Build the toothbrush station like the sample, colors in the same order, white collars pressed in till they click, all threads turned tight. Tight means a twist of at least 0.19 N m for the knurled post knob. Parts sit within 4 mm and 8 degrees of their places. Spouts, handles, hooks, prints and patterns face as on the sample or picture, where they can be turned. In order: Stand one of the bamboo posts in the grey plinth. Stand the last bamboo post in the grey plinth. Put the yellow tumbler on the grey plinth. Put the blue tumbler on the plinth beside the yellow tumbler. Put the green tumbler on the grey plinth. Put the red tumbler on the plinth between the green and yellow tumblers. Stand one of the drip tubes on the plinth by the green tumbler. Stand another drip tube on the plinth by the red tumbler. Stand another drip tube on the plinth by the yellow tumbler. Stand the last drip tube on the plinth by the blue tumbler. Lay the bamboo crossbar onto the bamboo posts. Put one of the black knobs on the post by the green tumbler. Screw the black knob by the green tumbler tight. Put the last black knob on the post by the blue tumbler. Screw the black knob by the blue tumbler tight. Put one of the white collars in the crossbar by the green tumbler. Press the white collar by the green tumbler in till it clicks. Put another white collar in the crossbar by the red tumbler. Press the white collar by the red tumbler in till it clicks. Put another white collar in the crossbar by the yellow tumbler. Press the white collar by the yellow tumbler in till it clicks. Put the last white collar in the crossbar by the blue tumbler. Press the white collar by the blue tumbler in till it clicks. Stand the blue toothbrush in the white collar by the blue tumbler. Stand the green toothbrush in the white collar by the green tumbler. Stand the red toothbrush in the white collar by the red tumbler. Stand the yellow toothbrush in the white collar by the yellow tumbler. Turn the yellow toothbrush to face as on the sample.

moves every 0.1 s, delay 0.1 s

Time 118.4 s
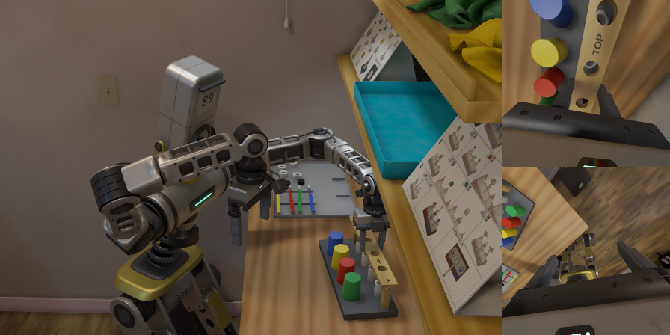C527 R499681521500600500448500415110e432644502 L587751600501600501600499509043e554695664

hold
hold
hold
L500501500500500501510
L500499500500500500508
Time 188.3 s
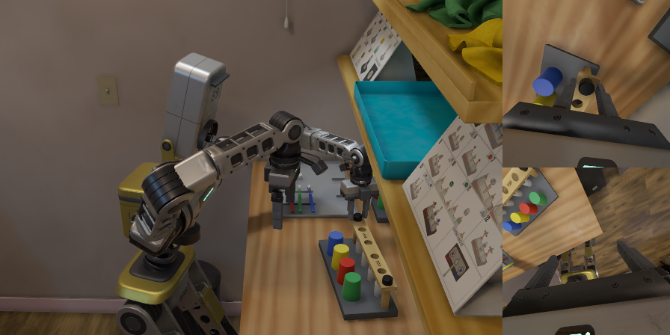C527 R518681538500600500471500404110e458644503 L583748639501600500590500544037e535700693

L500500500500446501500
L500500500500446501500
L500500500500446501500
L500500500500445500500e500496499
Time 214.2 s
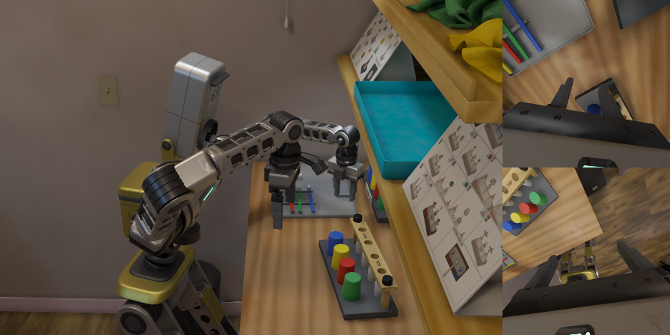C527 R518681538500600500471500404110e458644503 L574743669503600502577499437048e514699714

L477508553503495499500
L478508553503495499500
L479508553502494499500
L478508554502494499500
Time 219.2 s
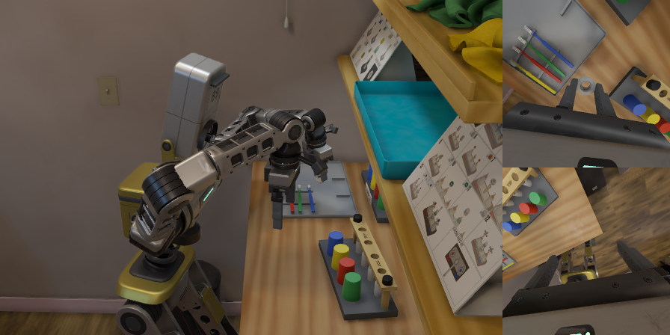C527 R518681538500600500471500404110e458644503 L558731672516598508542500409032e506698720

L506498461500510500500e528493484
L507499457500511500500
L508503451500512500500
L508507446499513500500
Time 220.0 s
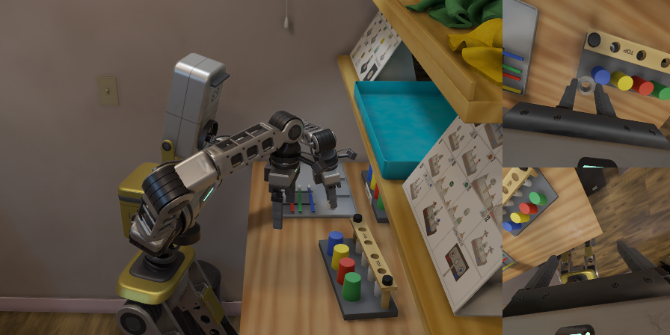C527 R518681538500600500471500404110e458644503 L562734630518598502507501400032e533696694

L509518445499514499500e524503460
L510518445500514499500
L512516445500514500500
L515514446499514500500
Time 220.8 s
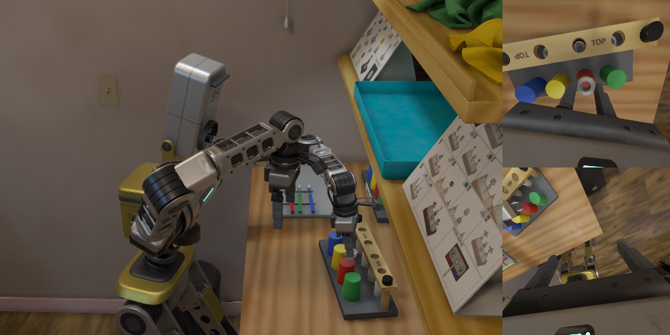C527 R518681538500600500471500404110e458645503 L572745584516598494466500406032e545699655

L536484478499511499500
L534487485499509499500
L525498491499507499500
L516508495500504499500
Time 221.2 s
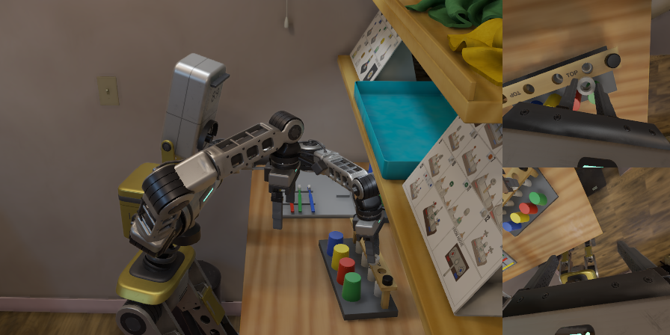C527 R518681538500600500471500404110e458645503 L586740575515598491452500412032e544696642

L509509499
L504504500
hold
hold
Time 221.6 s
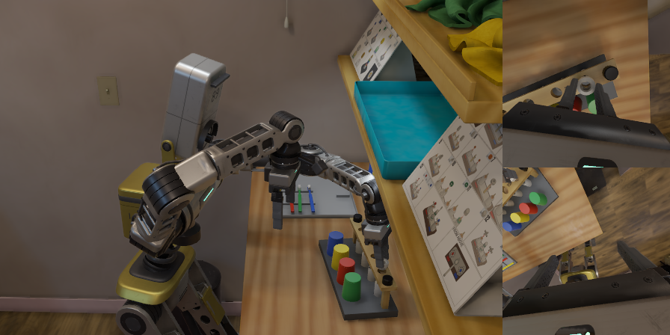C527 R518681538500600500471500404110e458645503 L589743574516598491450500413032e544697640

hold
hold
L500504500
L500508500
L501510500
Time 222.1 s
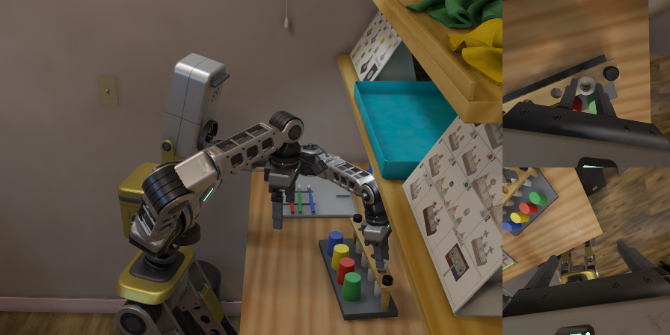C527 R518681538500600500471500404110e458645503 L589745574516598491450500413032e544698641

L501509500
L500508500
L499507500
L500504501
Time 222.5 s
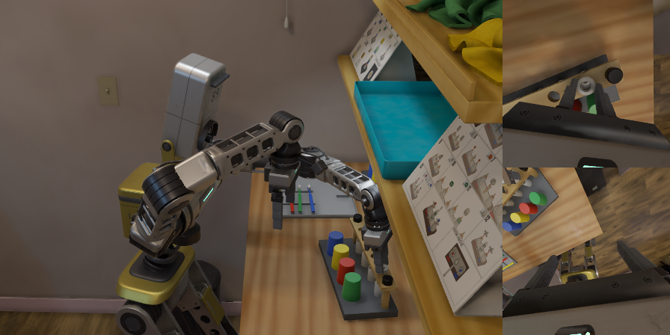C527 R518681538500600500471500404110e458645503 L589748574516598491450500413032e544700641

L500502501
L500502501500500501500
hold
hold
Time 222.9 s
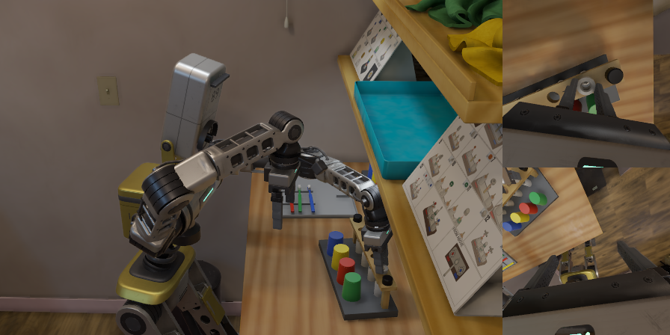C527 R518681538500600500471500404110e458645503 L589748574515598490450499413032e544700641

L500501501501500500516
L500499500
L504495498
L507491496
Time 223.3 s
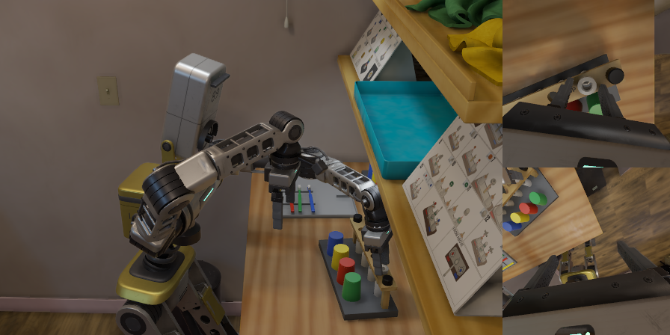C527 R518681538500600500471500404110e458645503 L590747574515598491450500413048e544699640

L505492497
L502495499500500500466
hold
L500501500
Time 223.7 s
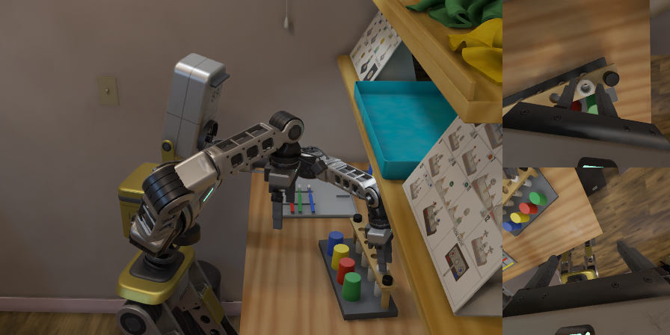C527 R518681538500600500471500404110e458645503 L591745573515598491450500413014e543698638

L500502499
L500504500
L500507500
L500511501
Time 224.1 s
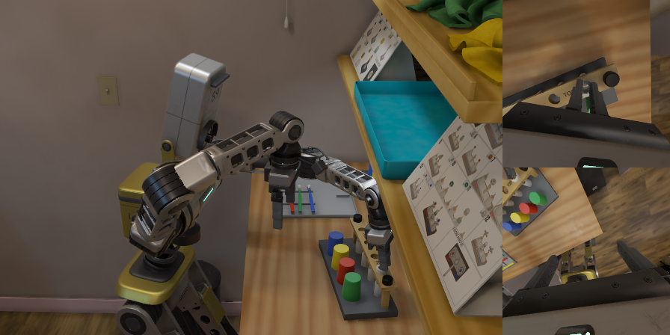C527 R518681538500600500471500404110e458645503 L591747573515598491450500413014e544699638

L500514500
L500519500
L500522501
L500523500
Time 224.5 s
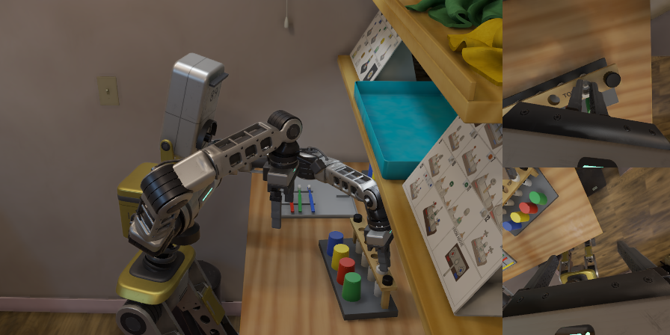C527 R517681538501600500471500404110e458644503 L591747573517598490450500413014e544699638

L500524500
L500525500
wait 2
L501512500
L500500501
L500494503
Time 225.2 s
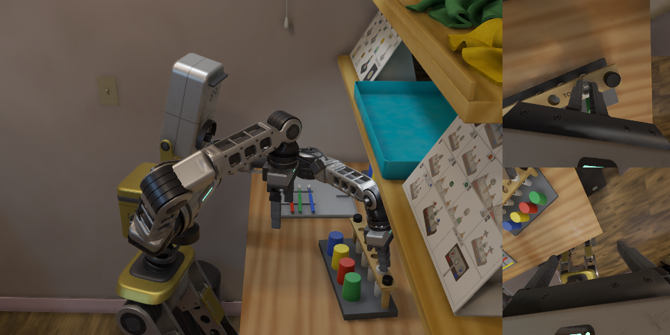C527 R518681538500600500471500404110e458645503 L591747573516598491450500413014e544699638

L498489507500498500500
L493487518499495500500
L489489530500492501534
L485493544500489502500
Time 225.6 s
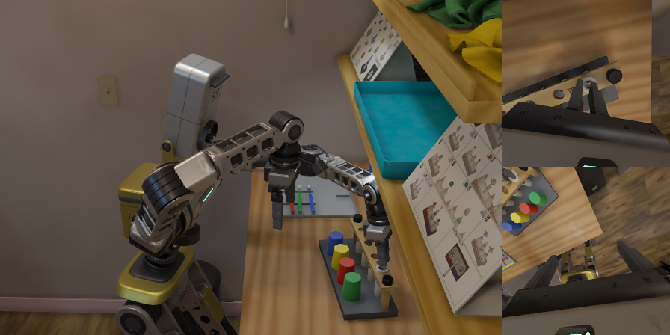C527 R518681538500600500471500404110e458645503 L589743578516598492454500411014e545697647

L481496551500487502500
L480500556501486502500
L480503556501485502500
L480505555501485502500
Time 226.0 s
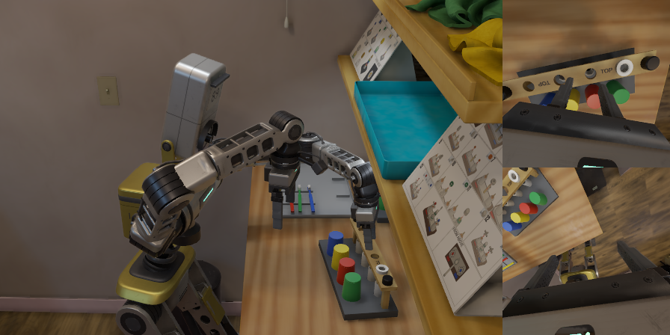C527 R518681538500600500471500404110e458645503 L583742600515599495472500404048e543698670

L480506555500485502500
L479507556500486502500
L479508556500486502500
L480508555500486502500
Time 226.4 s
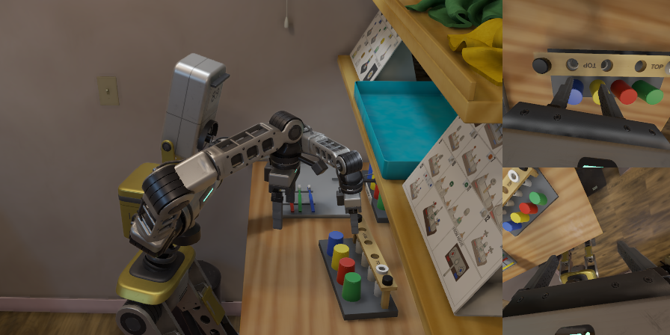C527 R518681538500600500471500404110e458645503 L575744624514599498493499400048e535700692

L480508554500485502500
L480507554500485502500
L480507554500486502500
L480507554500486502500
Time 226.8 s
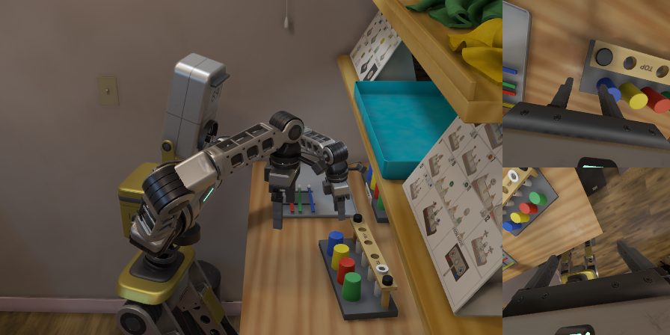C527 R518681538500600500471500404110e458645503 L567747648511599501515499401048e520701710

L480507554500486502500
L480507555500486502500
L480507555500485502500
L480506554500485502500
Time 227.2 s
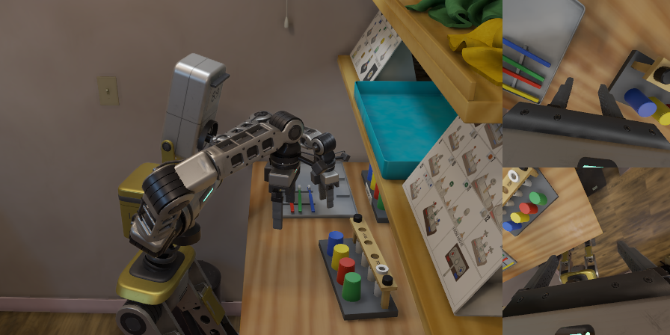C527 R518681538500600500471500404110e458645503 L560750671509600502535499406048e501701722

L480505554500486502500
L481505554499486502500
L480505554499486501500
L480505555500486501500e463497505
